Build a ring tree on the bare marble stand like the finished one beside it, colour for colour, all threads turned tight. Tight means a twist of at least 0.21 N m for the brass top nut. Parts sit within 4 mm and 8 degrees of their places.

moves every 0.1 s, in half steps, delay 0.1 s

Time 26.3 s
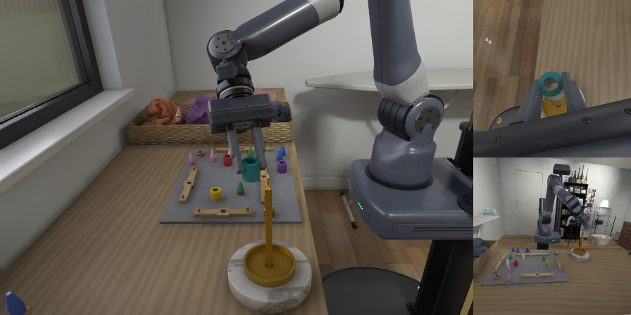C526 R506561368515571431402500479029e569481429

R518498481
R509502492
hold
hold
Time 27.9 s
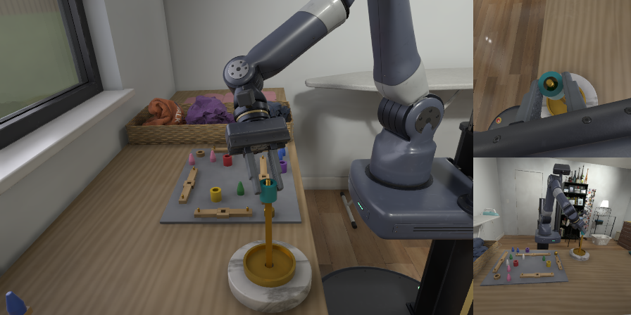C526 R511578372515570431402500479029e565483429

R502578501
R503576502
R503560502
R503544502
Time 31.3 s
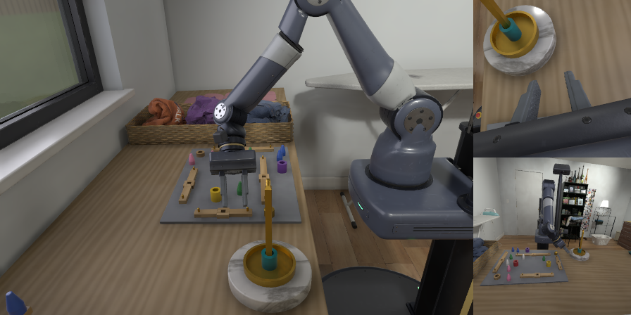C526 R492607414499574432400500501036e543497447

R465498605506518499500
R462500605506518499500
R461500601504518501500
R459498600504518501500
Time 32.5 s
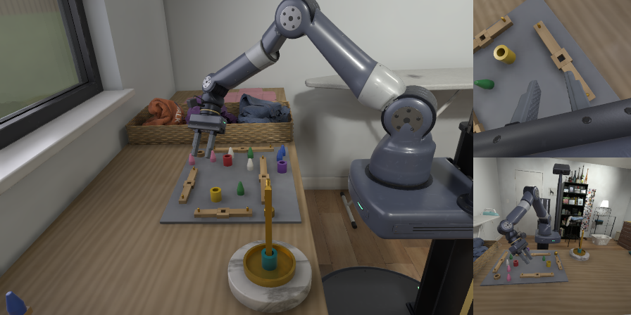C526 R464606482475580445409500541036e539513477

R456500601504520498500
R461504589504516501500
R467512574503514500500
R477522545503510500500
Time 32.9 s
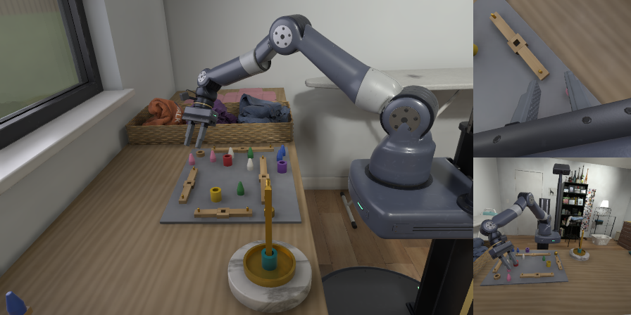C526 R455608503469582451415500553036e536525486

R486528524503506500500
R494518508
hold
hold
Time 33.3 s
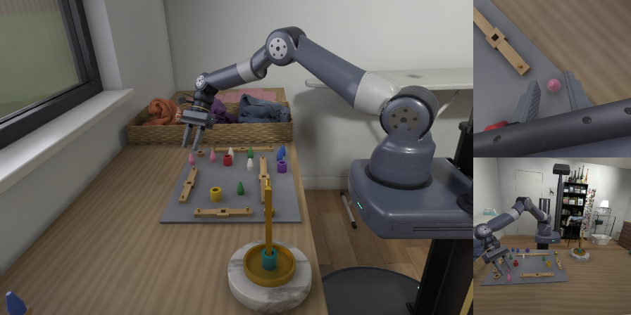C526 R453612505469582452416500554036e534530488

hold
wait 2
R502498497
R501498496
hold
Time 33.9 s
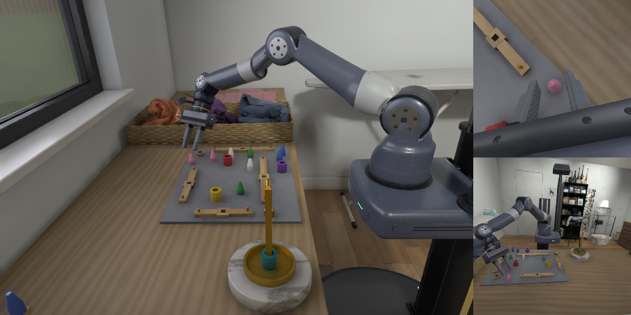C526 R453612504469582452416500554036e534529487

hold
hold
R509494502
R513492506
R512496504
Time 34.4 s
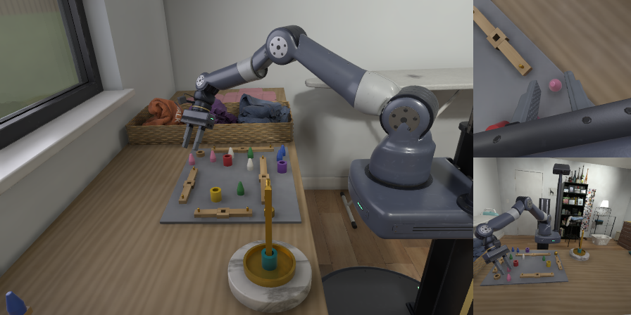C526 R454611505469582452416500554036e535528488

R506504502
hold
hold
hold
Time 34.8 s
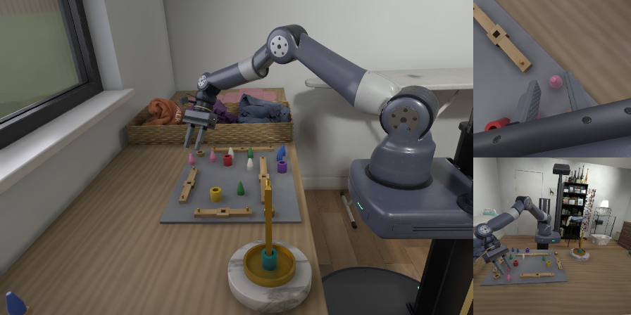C526 R455612505469582452416500554036e535528488

R501514496
R499530492
R497540490
R496540492
R496536492
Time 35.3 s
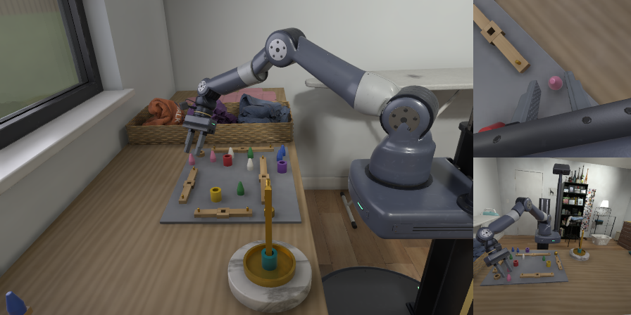C526 R454619504469582452416500554036e533532488

R498532493
R500516497
hold
hold
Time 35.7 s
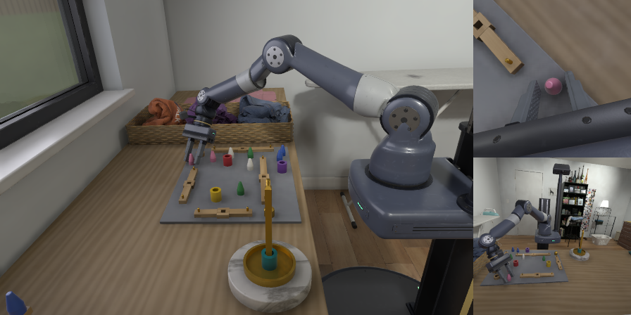C526 R453624503469582452416500554036e532535488

R503498500500500500474
hold
hold
hold
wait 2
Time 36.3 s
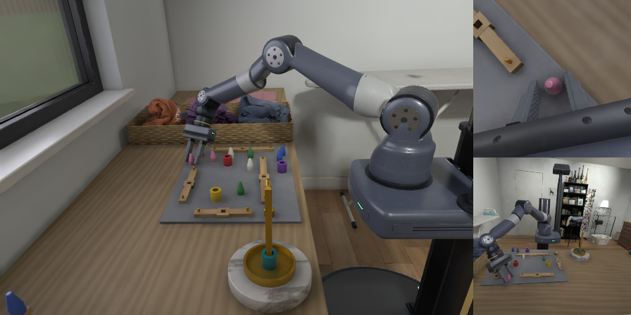C526 R453624503469582452416500554022e532535488

hold
hold
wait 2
R501480498
R504462498
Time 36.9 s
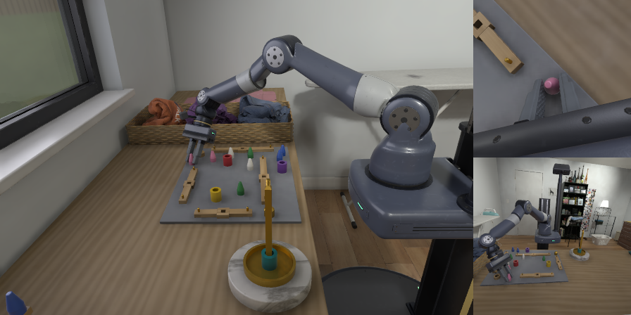C526 R453621503469582452416500554021e532534488

R520448498500496500500
R538444497500490500500
R562448493500484500500
R583458489500480500500
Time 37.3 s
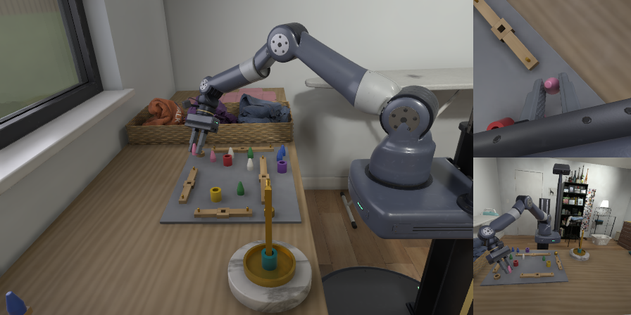C526 R461612502472582450413499548021e537523487

R597470487498476499500
R604480488498474499500
R610488487500472500500
R610492487500472500500
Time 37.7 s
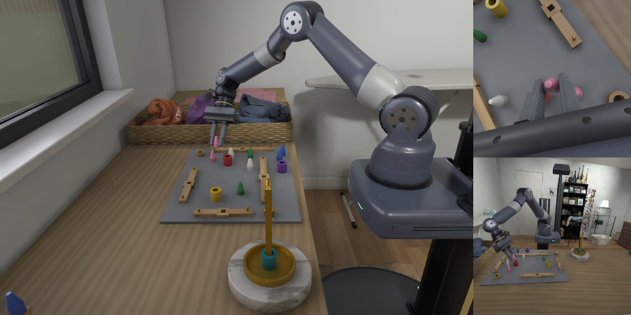C526 R483607500481582446405499532021e546511486

R610498487498472499500
R608504489498472499500
R597516490500476500500
R583526492501480498500
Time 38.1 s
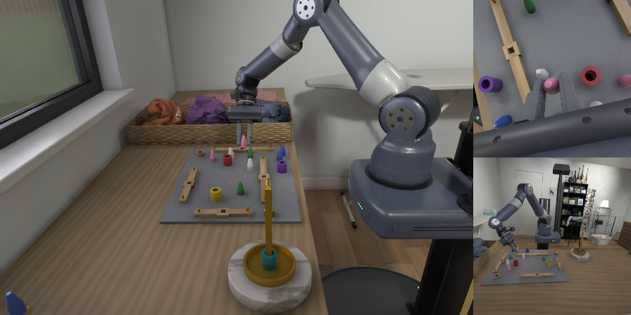C526 R505609497492582443401499513021e554504487

R556532493501486498500
R532530498500492500500
R517518498500496500500
R506506499
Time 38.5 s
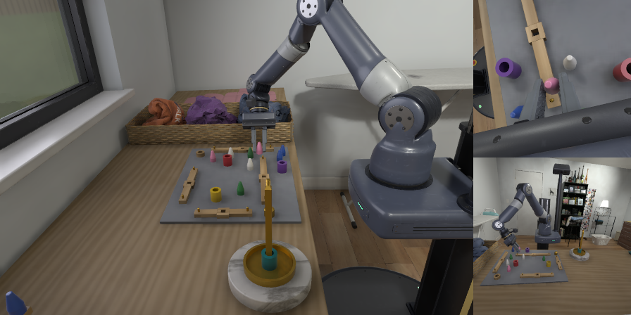C526 R514615497496582442400499506021e555505488

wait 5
R500500500
hold
hold
hold
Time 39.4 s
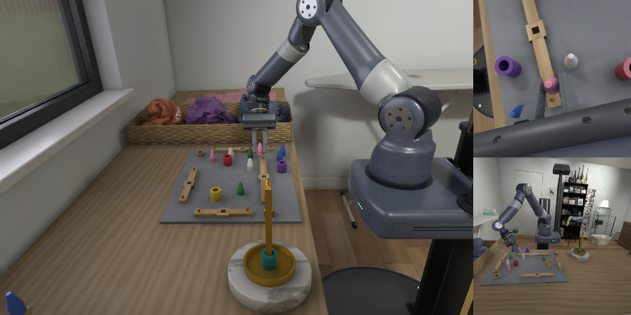C526 R514615497496582443400499506021e555505488

R510504513
R517508524
R514516521
R507520511
R505522504
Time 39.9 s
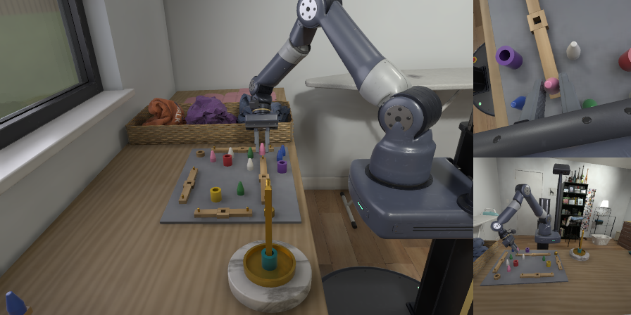C526 R516618501496582443400499506021e555508492

R502520501
R500512500
hold
hold
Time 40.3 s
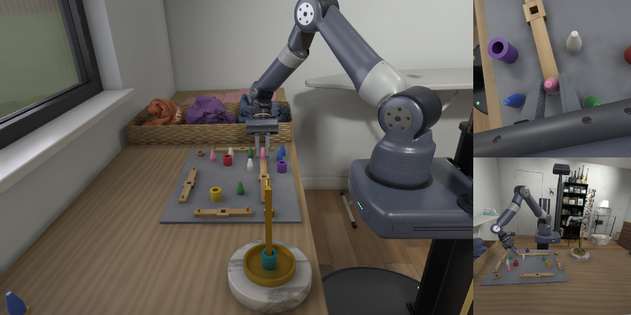C526 R516621501496582443400499506021e555510493

R501500498500498500515
hold
hold
hold
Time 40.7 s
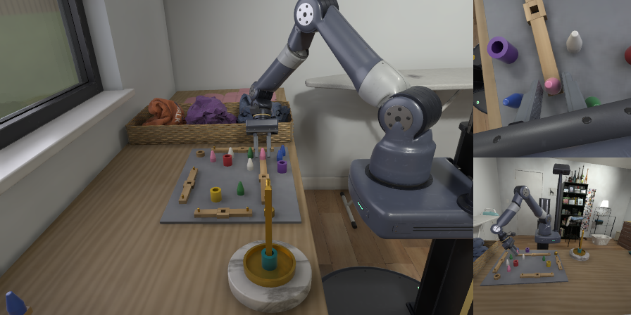C526 R516621501497582443400499505036e554510493

hold
hold
R501484508
R501470518
R496454528
